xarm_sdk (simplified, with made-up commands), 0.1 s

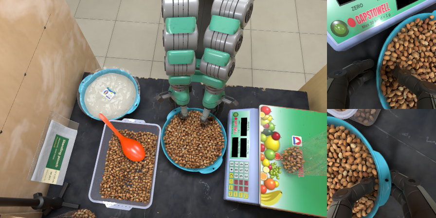R 798 -85 40, 28 3 -96, -78 -57 -25, 0, tips 0 -13 144, 12 2 145, -12 0 145. L 802 38 40, 33 9 -94, 81 -54 23, 32, tips 0 27 145, 12 -22 146, -12 -22 147. Camera 1116 -62 832, -38 -10 -92, -14 99 -4
right.set_servo_cartesian([797.7, -85.3, 39.7, -165.4, -7.6, -56.0])
right.set_gripper_position(0)
right.move_thumb(0.0, -13.1, 144.5)
right.move_index(11.5, 2.5, 145.4)
right.move_middle(-11.5, 0.2, 144.7)
left.set_servo_cartesian([801.8, 37.5, 40.2, 166.1, -14.6, 59.6])
left.set_gripper_position(217)
left.move_thumb(0.0, 27.5, 145.1)
left.move_index(11.5, -21.8, 146.5)
left.move_middle(-11.5, -22.0, 146.8)

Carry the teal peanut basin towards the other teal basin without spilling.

right.set_servo_cartesian([797.6, -85.4, 40.1, -166.0, -7.6, -55.9])
right.move_thumb(0.0, 5.8, 135.2)
right.move_index(11.5, -12.6, 137.7)
right.move_middle(-11.5, -13.2, 137.7)
left.set_servo_cartesian([802.7, 37.1, 53.2, 166.1, -14.6, 59.6])
left.set_gripper_position(306)
left.move_thumb(0.0, 34.9, 145.0)
left.move_index(11.5, -27.8, 146.4)
left.move_middle(-11.5, -27.8, 146.9)
